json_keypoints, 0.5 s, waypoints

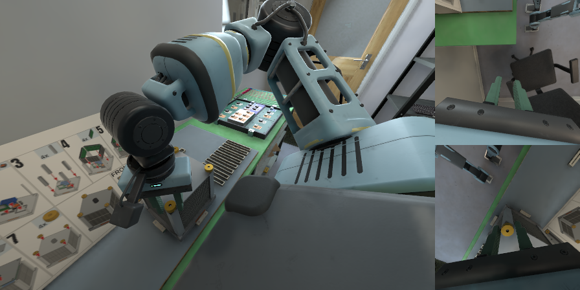R 361 -151 972, 0 0 -100, 71 71 0, 31. L 346 381 1083, 0 0 -100, -97 25 0, 26. Base. Head -55 38. Camera 179 -71 1276, 45 -65 -62, -82 -57 0
{"right": {"points": [360.5, -150.6, 1092.3, 342.8, -169.0, 972.2, 379.2, -132.8, 972.3]}, "left": {"points": [346.2, 381.0, 1203.4, 324.1, 386.6, 1083.4, 368.4, 375.1, 1083.4]}, "base": [0.0, 0.0, 0.000], "head": [-0.966, 0.666]}

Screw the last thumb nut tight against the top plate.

{"right": {"points": [360.3, -151.5, 1104.7, 340.8, -171.3, 984.6, 380.9, -132.1, 984.7]}, "left": {"points": [346.2, 380.8, 1203.3, 324.2, 386.4, 1083.3, 368.4, 374.9, 1083.3]}, "base": [0.0, 0.1, 0.000]}
